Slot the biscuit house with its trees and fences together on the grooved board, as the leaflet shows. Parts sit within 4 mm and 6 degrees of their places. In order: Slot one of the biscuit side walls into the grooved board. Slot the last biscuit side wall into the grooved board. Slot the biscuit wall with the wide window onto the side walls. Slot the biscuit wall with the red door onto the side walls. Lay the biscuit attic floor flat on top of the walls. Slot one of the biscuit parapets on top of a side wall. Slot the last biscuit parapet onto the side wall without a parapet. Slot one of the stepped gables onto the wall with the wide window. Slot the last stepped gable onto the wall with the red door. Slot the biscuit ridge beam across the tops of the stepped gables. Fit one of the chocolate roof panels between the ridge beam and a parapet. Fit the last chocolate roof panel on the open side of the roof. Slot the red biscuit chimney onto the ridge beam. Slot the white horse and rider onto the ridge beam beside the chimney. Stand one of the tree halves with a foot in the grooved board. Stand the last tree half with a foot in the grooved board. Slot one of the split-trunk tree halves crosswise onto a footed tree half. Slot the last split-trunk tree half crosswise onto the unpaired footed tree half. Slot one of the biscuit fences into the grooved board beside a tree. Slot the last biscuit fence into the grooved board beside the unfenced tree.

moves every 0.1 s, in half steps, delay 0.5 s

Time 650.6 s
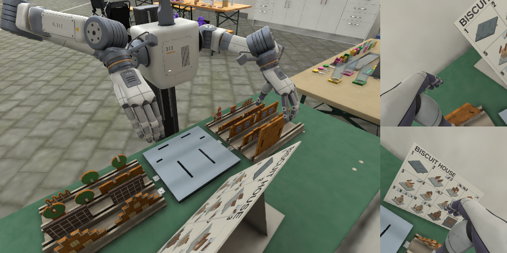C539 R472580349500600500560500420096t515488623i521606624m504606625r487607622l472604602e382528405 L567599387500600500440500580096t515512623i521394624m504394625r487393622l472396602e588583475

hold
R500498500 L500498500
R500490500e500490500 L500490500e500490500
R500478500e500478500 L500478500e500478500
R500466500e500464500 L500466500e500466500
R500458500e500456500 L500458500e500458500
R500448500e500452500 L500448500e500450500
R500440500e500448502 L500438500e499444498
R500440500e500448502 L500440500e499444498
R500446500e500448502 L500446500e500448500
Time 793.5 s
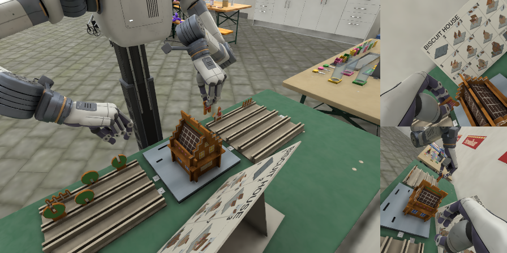C539 R451589346521597508590478536021t515528625i523565626m506565625r490541566l479539559e351530370 L512588386500600499440501580002t515463624i523446625m507447625r490457556l478458551e535581468

hold
hold
hold
L497502497503504497500
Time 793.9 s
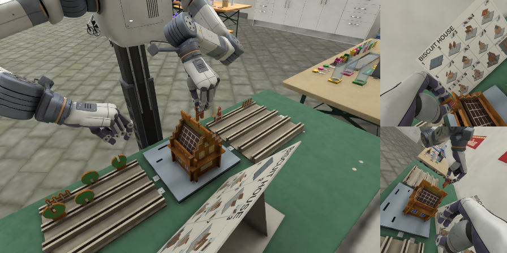C539 R451589345521597508590477536021t515528625i523565626m506565625r490541566l479539559e351531370 L506586374500600499440501580002t515463624i523446625m507447625r490457556l478458551e538571455

L493504494506510491500
L492504492509512488500
L492506492509512488500
L493508496508508492500
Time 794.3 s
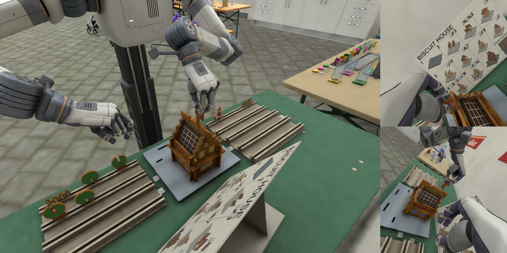C539 R451589346521597508590477536021t515528625i523565626m506565625r490541566l479539559e351531370 L506588374500600499440501580002t515463624i523445626m505447625r490457556l478458551e538571456

L498512500
L501518502
L503522503
L505528503497500503500
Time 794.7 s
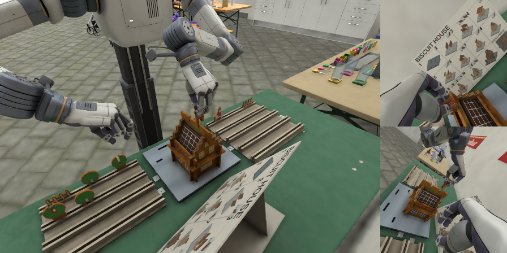C539 R451589346521597508590477536021t515528625i523565626m506565625r490541566l479539559e351531370 L505588373504600502444501583002t515463625i523445626m504447625r490457556l478458551e537570454

L507534504494500507500
L511536507491500510500t500484494i499507497m501510495
L510530509489500512500
L509518506492500508500
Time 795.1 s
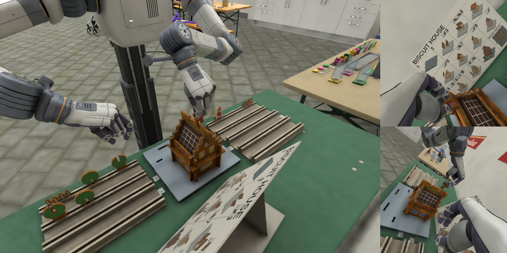C539 R451589346521597508590477536021t515528625i523565626m506565625r490541566l479539559e351531370 L504590373508600505447500585002t515463625i523445626m504447625r490457556l478458551e536570453

hold
hold
hold
hold
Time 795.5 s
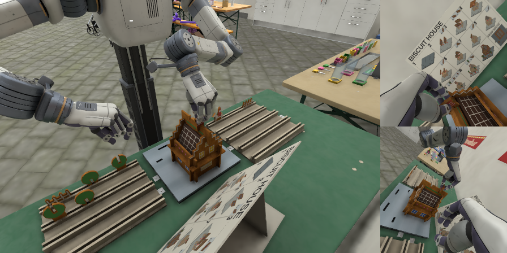C539 R451589346521597508590477536021t515528625i523565626m506565625r490541566l479539559e351531370 L505597373504600502447500585002t514463624i523446626m505447625r490457556l478458551e537573458

L500502502t500492497i499503499m499505497
L500500502t500499500i500501500m500501500
Lt500502500i500498500m500498500
L500500500t500504500i500496500m500496500
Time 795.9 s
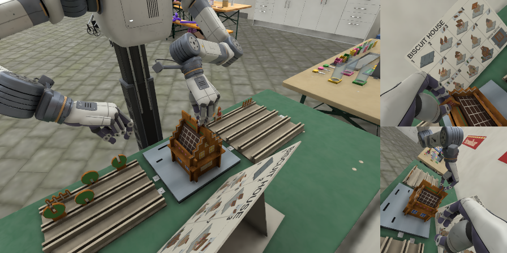C539 R451589346521597508590477536021t515528625i523565626m506565625r490541566l479539559e351531370 L506598374501600499447502585002t514463624i524446625m507447625r490457556l478458551e539575462

Lt500509499i500488500m500487499r500501502l500501501
L500496500t500513500i500485500m500484500r500500504l501503503
L500478500t500508500i500489500m500489500r500501504l501502505
L501460504i500495500r500502506e511482488
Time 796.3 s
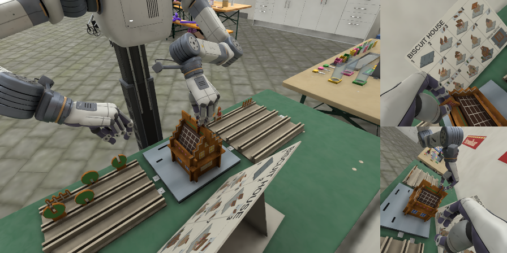C539 R451589346521597508590477536021t515528625i523565626m506565625r490541566l479539559e351531370 L506598374501600499447501585003t515464624i524446625m506446625r490457556l478458551e539575462

L509452525r500502505l500500502
L519462552500498500500r500500503l500500503
L528492581r500500502
L534522599501496502500r500500502
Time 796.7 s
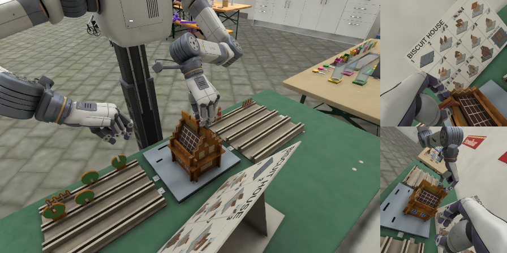C539 R451589346521597508590477536021t515528625i523565626m506565625r490541566l479539559e351531370 L506598374501600499447501585024t514473624i524435625m507434625r490458558l478460552e539575462

L536542607l500500502
L536546607502496500500
L534546607e535506619
L534546607500496500500e535496623
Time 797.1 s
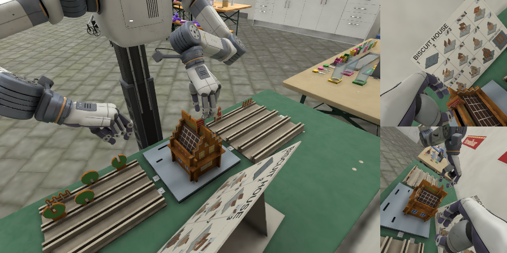C539 R451589345521597508590477536021t515528625i523565626m506565625r490541566l479539559e351531370 L507592377501600499447501585032t515477624i524430625m507430625r490460564l478461556e542573462

L534546607500496500500l501500500
L536546607502496500500
L536544607
L537544605502496500500
